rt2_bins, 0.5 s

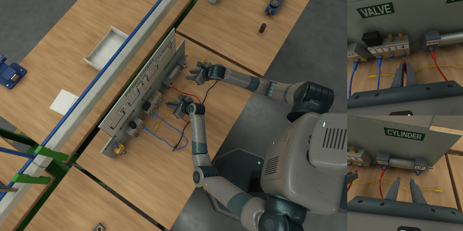R 611 -406 117, 62 -12 -77, -20 -98 -1, 34. L 663 -199 75, 69 -14 -71, -20 -98 0, 10. Base. Camera 397 246 1467, 15 -27 -95, -93 -37 -4

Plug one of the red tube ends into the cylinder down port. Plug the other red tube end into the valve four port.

0 128 128 128 128 128 128 187 128 128 128 128 128 128 245 128 128 128
